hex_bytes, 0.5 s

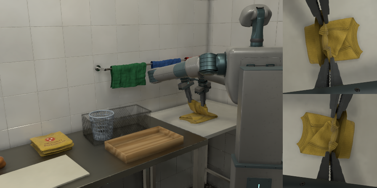R 450 579 2005, 10 96 27, 78 -24 58, 5. L 372 578 2108, 27 96 5, -78 24 -58, 5. Base. Camera 710, -1 24 97, 100 2 0

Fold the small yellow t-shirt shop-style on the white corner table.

7DE85B8167FE7F581AFFF81C79A81F7FA80C81BFFF7F580B813
